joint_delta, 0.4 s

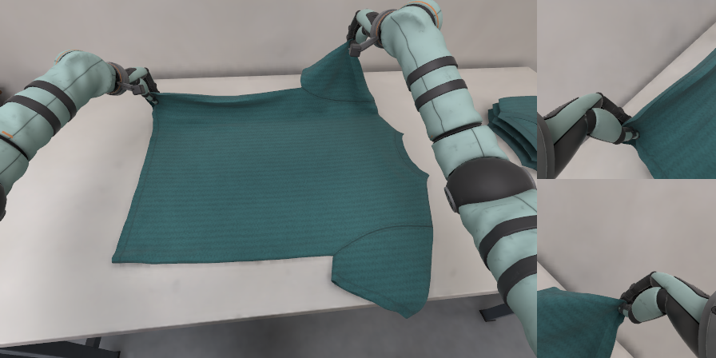R joints 75 34 -11 57 42 -55 25, 820 -269 994, 53 3 -85, 85 5 53, 0, tips 12 39 102, 18 44 104, 3 45 103. L joints 83 40 -50 40 85 -44 19, 804 227 875, 23 -21 -95, -96 12 -26, 0, tips 13 -30 106, 19 -42 105, 4 -39 105. Torso joints 164. Base. Head -5 38. Camera 201 -8 1270, 62 -7 -78, -9 -100 2

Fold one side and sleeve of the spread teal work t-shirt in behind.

R431523528668522378585500t504521488i498484492m501494497 L458594464697405516677500t504466483i496522488m500510494 B500500500 E501501
